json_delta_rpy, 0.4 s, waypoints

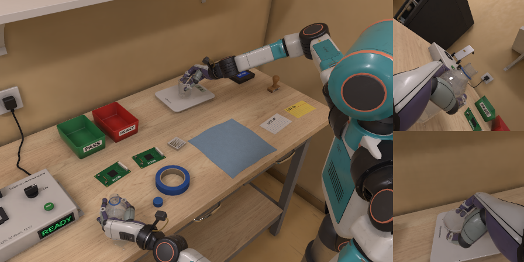R 486 -647 93, 68 19 -71, 26 -96 0, 51, tips 15 13 123, 21 79 123, 4 79 123, -13 74 120, -27 74 107. L 643 -10 86, 44 -90 -2, -90 -44 0, 11, tips 16 -30 119, 20 -63 122, 5 -49 120, -13 -56 119, -28 -88 105. Camera 419 619 866, 0 -78 -63, -100 -5 6

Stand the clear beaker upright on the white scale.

{"right": {"position": {"x": -0.4, "y": -1.5, "z": -16.9}, "rotation": {"roll": 0.0, "pitch": 0.0, "yaw": -0.5}, "grip": 0.39, "thumb": {"thumb_x": -1.0, "thumb_y": 31.0, "thumb_z": -10.0}, "index": {"index_x": 0.0, "index_y": -19.0, "index_z": -3.0}, "middle": {"middle_x": 0.3, "middle_y": -12.4, "middle_z": -2.9}, "ring": {"ring_x": 0.2, "ring_y": -4.8, "ring_z": -0.8}, "little": {"little_x": 0.1, "little_y": 0.0, "little_z": 0.0}}, "left": {"position": {"x": 0.0, "y": 0.1, "z": 0.0}, "rotation": {"roll": 0.0, "pitch": 0.1, "yaw": 0.0}, "grip": 0.00, "thumb": {"thumb_x": 2.0, "thumb_y": -22.1, "thumb_z": -7.5}, "index": {"index_x": 0.2, "index_y": 10.9, "index_z": -2.5}, "middle": {"middle_x": -0.5, "middle_y": 3.0, "middle_z": -1.0}, "ring": {"ring_x": 0.2, "ring_y": 2.0, "ring_z": -0.6}, "little": {"little_x": 0.3, "little_y": 0.3, "little_z": 0.4}}}
